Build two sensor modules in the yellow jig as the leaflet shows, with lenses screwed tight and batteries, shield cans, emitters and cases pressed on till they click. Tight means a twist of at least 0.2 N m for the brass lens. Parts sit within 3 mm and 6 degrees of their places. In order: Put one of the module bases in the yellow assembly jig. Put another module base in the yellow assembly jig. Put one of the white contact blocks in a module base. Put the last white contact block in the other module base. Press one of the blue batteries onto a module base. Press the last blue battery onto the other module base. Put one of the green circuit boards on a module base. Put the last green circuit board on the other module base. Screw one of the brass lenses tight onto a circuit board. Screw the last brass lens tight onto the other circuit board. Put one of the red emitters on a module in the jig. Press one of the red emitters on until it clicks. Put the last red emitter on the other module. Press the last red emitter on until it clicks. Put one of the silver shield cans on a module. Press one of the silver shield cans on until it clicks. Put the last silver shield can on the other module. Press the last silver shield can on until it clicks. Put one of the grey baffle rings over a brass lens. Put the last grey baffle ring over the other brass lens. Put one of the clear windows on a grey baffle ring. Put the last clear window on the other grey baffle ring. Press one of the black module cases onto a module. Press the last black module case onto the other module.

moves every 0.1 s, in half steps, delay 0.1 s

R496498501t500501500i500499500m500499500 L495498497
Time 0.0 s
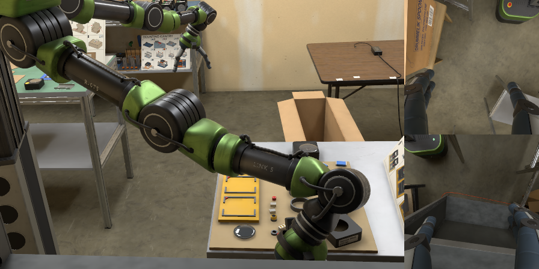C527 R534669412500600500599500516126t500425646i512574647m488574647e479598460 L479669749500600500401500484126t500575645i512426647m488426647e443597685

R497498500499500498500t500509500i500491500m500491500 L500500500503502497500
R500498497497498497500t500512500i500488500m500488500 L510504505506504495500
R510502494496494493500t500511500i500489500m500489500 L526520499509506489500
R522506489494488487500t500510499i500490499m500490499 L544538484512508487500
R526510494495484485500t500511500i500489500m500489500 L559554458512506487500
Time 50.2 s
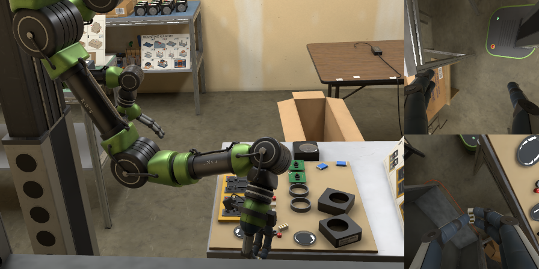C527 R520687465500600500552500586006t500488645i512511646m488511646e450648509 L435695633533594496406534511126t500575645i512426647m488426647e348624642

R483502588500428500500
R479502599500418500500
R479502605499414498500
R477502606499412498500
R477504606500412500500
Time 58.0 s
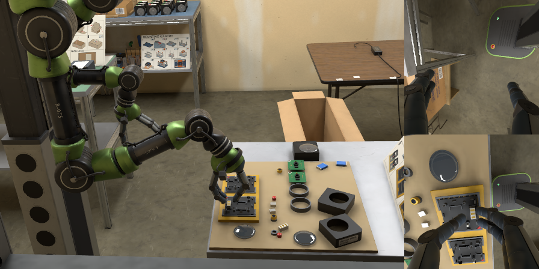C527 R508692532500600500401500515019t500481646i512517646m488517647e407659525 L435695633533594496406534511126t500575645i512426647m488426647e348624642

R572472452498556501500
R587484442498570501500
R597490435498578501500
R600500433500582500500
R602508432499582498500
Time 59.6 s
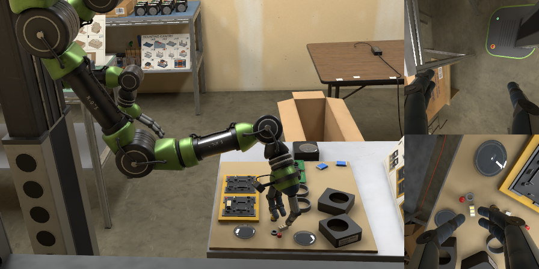C527 R542695509500600500454500589022t500480646i512519647m488519647e449650525 L435695633533594496406534511126t500575645i512426647m488426647e348624642

R497514500
R497522500
R497526500
R497524500
R497520500t500505500i500496500m500495500
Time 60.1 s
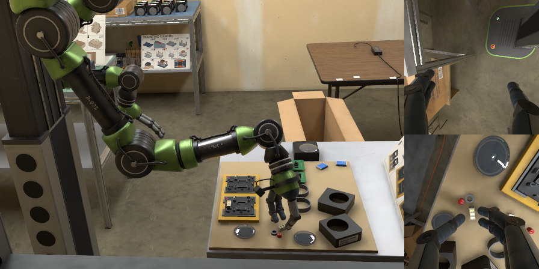C527 R542698509500600500455500589022t500480646i512519647m488519647e449650525 L435695633533594496406534511126t500575645i512426647m488426647e348624642

R498516501t500506500i500495500
R498510501t500506500m500495500
Rt500506500i500495500m500494500
Rt500506500i500495500m500495500
Rt500506500i500495500m500494500
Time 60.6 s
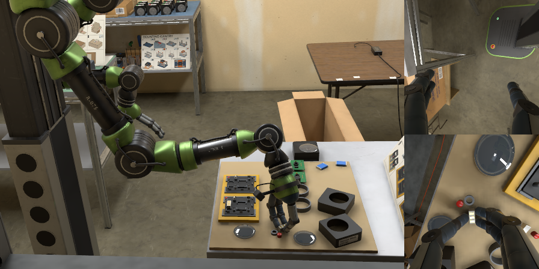C527 R542701509500600500455500589008t500488646i512513647m488513647e448650525 L435695633533594496406534511126t500575645i512426647m488426647e348624642

R497500500t500503498i500498499m500497499
Rt500508496i500495498m500494497
Rt500512493i500491496m500490495
Rt500513494i500490496
Rm500489496
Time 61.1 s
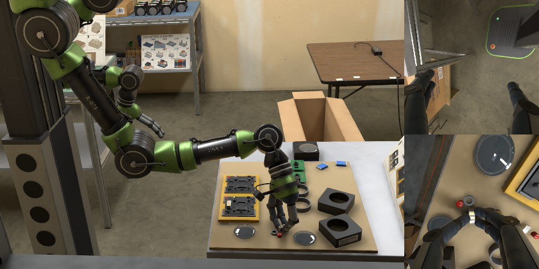C527 R542701509500600500455500589006t500489645i512513647m488512647e448650525 L435695633533594496406534511126t500575645i512426647m488426647e348624642

Ri500490496
R498492501
R495484504500498500500
R489466515500492500500
R481450530500484500500
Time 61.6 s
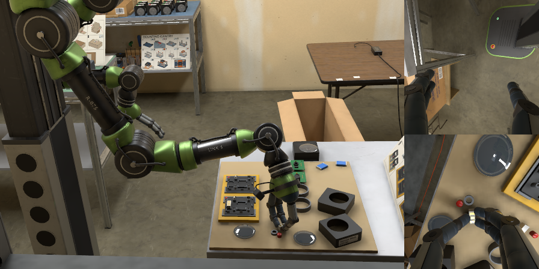C527 R542700509500600500455500589006t500489645i512513647m488512647e448650525 L435695633533594496406534511126t500575645i512426647m488426647e348624642

R464442554500470500500
R451442576500460500500
R439454594500448500500
R432468608500442500500
R427484615500436500500
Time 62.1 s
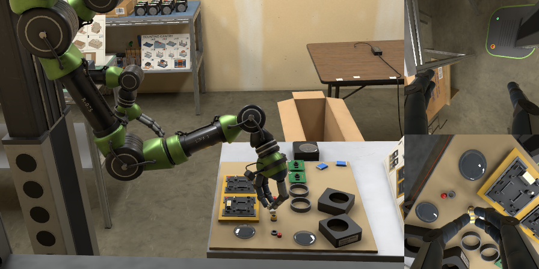C527 R535690521500600499435501576006t500489645i512513647m488512647e441653527 L435695633533594496406534511126t500575645i512426647m488426647e348624642

R425492619501434502500
R424498620501434502500
R425502619501434502500
R427506615501436502500
R431512607501440502500
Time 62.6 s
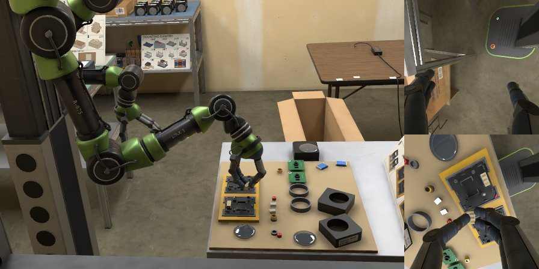C527 R520689545500600499409500541006t500489645i512513647m488512647e426657529 L435695633533594496406534511126t500575645i512426647m488426647e348624642

R442518589503450500500
R455524570503462500500
R471524543503476500500
R485520523
R494514508500494500500
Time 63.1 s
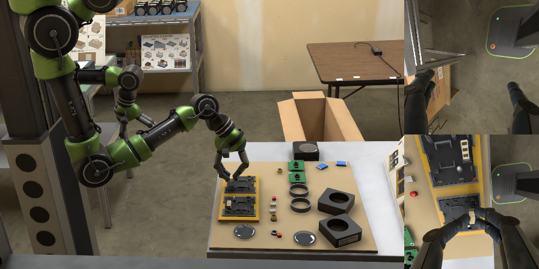C527 R510693560500600500401500512006t500489645i512513647m488512647e417658528 L435695633533594496406534511126t500575645i512426647m488426647e348624642

hold
hold
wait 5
R497502500500498500500
R496504498500494500500
R496508498t500511496i500489495m500488495
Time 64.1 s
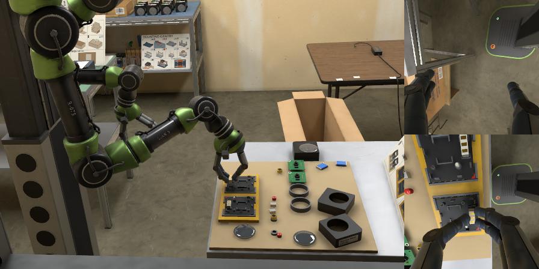C527 R510694561500600499401500511006t500489645i512513647m488512647e416659528 L435695633533594496406534511126t500575645i512426647m488426647e348624642

R497508500
R499508498
R500508500
R500508500
R500508500
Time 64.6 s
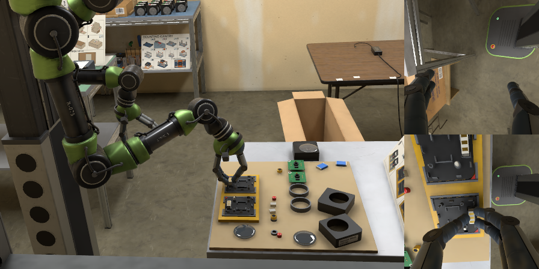C527 R510696561500600499400500508006t500489645i512512646m488511647e416659528 L435695633533594496406534511126t500575645i512426647m488426647e348624642

R499508498
hold
hold
hold
Rt500509496i500493497m500492496
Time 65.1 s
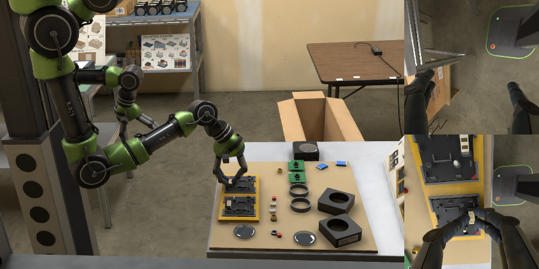C527 R510697561500600499400500508006t500489645i512512646m488511647e415659528 L435695633533594496406534511126t500575645i512426647m488426647e348624642

Rt500503499i500498499m500497499
Rt500499500i500501500m500501500
Rt500498500i500502500m500502500
Rt500497500i500503500m500503500
Rt500496500i500504500m500504500
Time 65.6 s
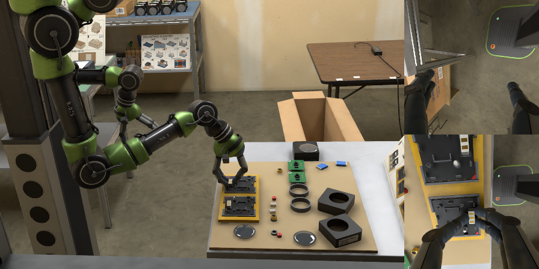C527 R510697561500600499400500508010t500486646i512514646m488513647e415659528 L435695633533594496406534511126t500575645i512426647m488426647e348624642

Ri500502500
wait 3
R500498500
hold
R500494500
R500480500
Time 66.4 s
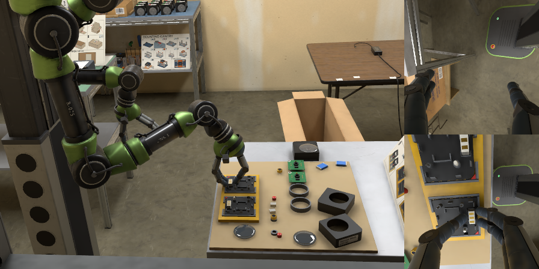C527 R510697561500600499400500508016t500483646i512516646m488516647e415659528 L435695633533594496406534511126t500575645i512426647m488426647e348624642

R500462500
R499450498
R499448498
R499462498
R500476500
